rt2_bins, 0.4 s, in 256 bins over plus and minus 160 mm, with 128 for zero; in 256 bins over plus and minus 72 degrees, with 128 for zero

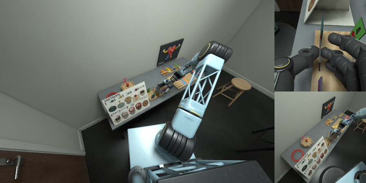R 577 -139 88, -31 75 -58, 93 38 -1, 0, tips 0 -12 176, 30 23 178, 0 9 177, -30 22 178. Camera 13 193 917, 59 -8 -81, -14 -99 0

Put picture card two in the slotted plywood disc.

0 128 128 131 128 128 128 255 128 131 125 128 128 128 128 126 127 128 128 128
